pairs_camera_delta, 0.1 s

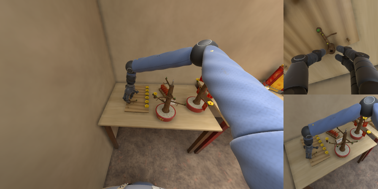R -123 43 932, -15 68 72, -55 54 -63, 30, tips 0 -27 177, 15 26 179, -15 25 178. Base. Head 3 41. Camera 719, 0 -75 -66

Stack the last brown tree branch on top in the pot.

position x=+0 y=+12 z=+12 rotation rx=+0.5 ry=+0.0 rz=+0.5 grip=-11 thumb thumb_x=+0 thumb_y=+4 thumb_z=-1 index index_x=+0 index_y=-4 index_z=-1 middle middle_x=+0 middle_y=-3 middle_z=-1 | base forward=+0 left=+0 turn_left=+0.0
